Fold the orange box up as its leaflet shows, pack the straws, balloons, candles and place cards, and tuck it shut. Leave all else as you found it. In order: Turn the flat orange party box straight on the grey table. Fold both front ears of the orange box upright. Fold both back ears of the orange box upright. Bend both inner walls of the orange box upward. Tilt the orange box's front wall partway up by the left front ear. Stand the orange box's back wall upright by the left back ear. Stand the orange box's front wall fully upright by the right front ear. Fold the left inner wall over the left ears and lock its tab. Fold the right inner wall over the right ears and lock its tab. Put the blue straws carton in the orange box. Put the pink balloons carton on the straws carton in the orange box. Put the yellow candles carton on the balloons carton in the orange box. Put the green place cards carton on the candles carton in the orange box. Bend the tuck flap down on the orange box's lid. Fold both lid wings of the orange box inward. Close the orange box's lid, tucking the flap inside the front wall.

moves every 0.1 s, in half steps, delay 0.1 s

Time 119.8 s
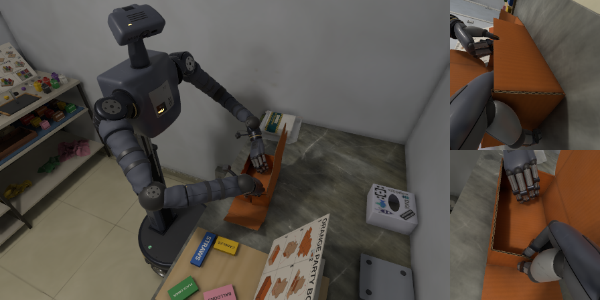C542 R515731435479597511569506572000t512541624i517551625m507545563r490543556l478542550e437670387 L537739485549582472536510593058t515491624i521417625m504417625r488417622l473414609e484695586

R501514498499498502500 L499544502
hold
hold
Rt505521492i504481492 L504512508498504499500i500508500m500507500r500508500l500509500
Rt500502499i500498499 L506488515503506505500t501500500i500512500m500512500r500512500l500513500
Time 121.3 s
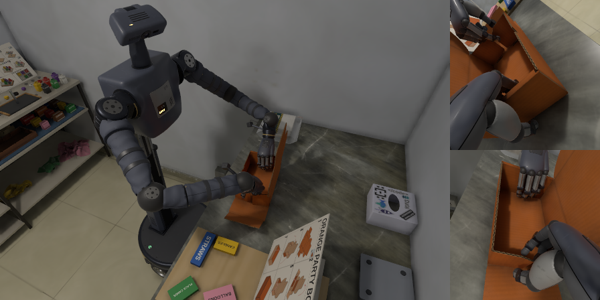C542 R514725435479597510568507573013t515527625i515567626m507544571r490540567l479539559e436666384 L538739489505600497536501593024t515474624i521436625m504433625r488433622l472431609e500689573

R493436483498480489500r500500499l500501500 L497520501503500503500t500500501i500497501
R500450470497472484500m500500502r500500499l500500499 L498520506t500498500i500498501m500501500
R505462461495468484500 Lt500494499i500500501m500502500
R502468456495468484500 Lt499500500i500495501m500499500
R493474441495470484500 Lt500502501i500493502m500498501
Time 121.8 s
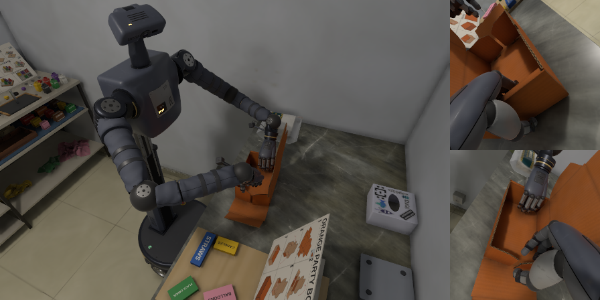C542 R513710428490599503550502586013t515527625i515567626m507543574r490540567l479539559e433661380 L538740488502600498535501594019t515471624i521439624m504435625r488433622l472431609e500689572

R482482422494474485500 Li501492502
R474496409494482492500e460486476 Li501492502
R466510400e456484474 Li501491503
R463516397496498501500e455490478
R461518398495500503500e455496483 Li501490503
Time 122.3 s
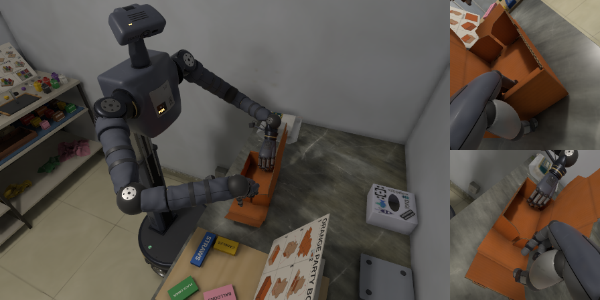C542 R506708405499600498536502593013t515527625i515567626m507543574r490540566l479539559e423657373 L538740489503600498535501594023t515474625i521437624m504433625r488433622l472431609e500689572

R462518401e463494485 Li501489503
R464518406497500503500
R480512440 Li501488503
Li501488502
Li501487502
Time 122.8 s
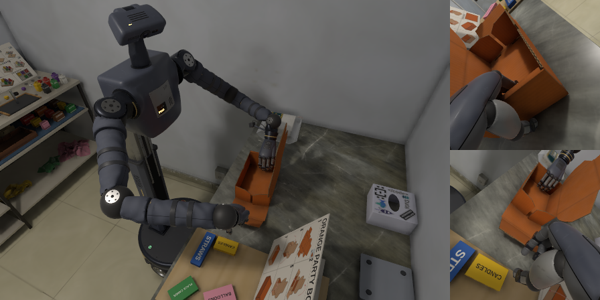C542 R498712383498600496536504593013t515527625i515567626m507543574r490540566l479539559e417657371 L538740489502600498535501594023t515474625i521437625m504433626r488433622l472431609e500689572

R504500501 Li501486502
hold
Li501486502m500501500
R501502498
R499500497 Li501485503
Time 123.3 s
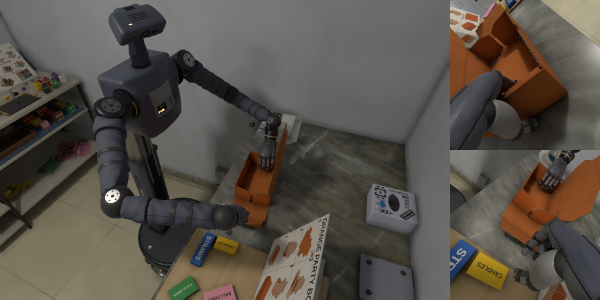C542 R498711383498600496535505593013t515527625i515567626m507543574r490540566l479539559e417656371 L538740489503600498535501594024t515474625i521436624m504432625r488433622l472431609e500689572

Lm500502501
Li501484503
hold
Li501484503
Rt500499500i500501500 Li502484502
